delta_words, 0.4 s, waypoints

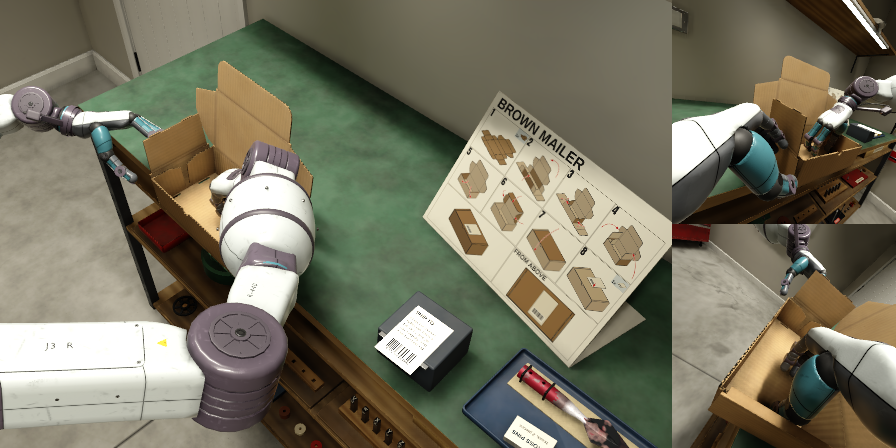R -201 1002 937, 5 100 5, -68 0 73, 56, tips 21 20 153, 30 97 155, 6 96 155. L -406 947 1051, 56 61 -56, -82 29 -50, 50, tips 22 -24 153, 29 -93 154, 6 -95 154. Base. Camera 1866, -1 73 68, 100 1 0

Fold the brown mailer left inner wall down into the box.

R left 1 down 11 near 1 tipnear 1 open 6t501499500i501510501m500500500 L right 9 up 1 away 21 tipaway 12 cw 12 tipright 8 open 7t500503500i501494500m500499500 B500500500
